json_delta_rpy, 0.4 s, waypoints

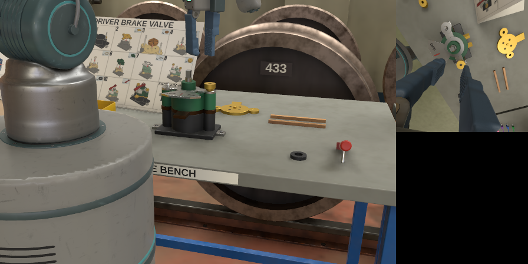R 458 -255 1070, 0 1 -100, 62 -79 0, 36. Camera -670 -273 1251, 94 3 -33, 4 -100 1

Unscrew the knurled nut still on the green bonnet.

{"arm": {"position": {"x": 0.2, "y": -22.1, "z": -29.6}, "rotation": {"roll": -0.4, "pitch": 0.2, "yaw": -10.2}}}
